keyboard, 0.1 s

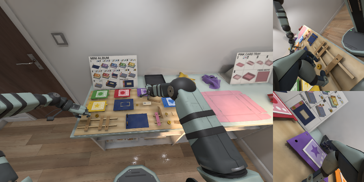R 95 590 562, -2 98 22, -7 -22 97, 81, tips 13 -23 96, 18 102 96, 3 103 97, -11 103 94. L -337 540 296, 0 100 -1, -100 0 -7, 21, tips 14 -16 90, 14 -62 91, 5 -37 63, -8 -33 55. Base. Camera 616, 0 71 71, 100 0 0

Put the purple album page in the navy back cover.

R> a1 r5 w1
